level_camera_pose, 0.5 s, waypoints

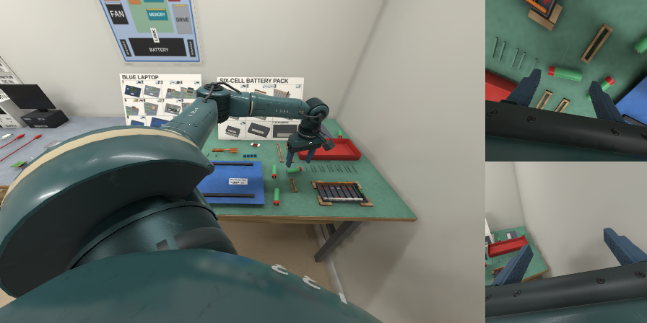R 479 54 -52, 53 11 84, 83 -28 -49, 110. L 217 422 464, -1 100 0, -96 -1 -28, 75. Base. Head 53 42. Camera 489, 0 67 74, 100 0 0
R620514237553511584583472451110 L554606366499600500404499472075 B500500500 E500500

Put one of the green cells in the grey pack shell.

L554616366499600500404499471075 E499500
